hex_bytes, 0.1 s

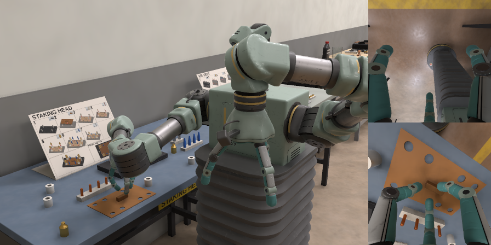R -237 653 1283, 0 100 0, -63 0 -77, 34, tips 0 -25 147, 22 13 147, -22 12 146. L 118 333 677, 0 100 0, -99 0 14, 142, tips 0 82 147, 71 -41 147, -71 -41 147. Base. Camera 698, -1 30 95, 100 2 0

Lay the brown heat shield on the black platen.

8027FE86080080080FC25800800800800800800800800800800800800800800800000800800800800800800800800800800800800
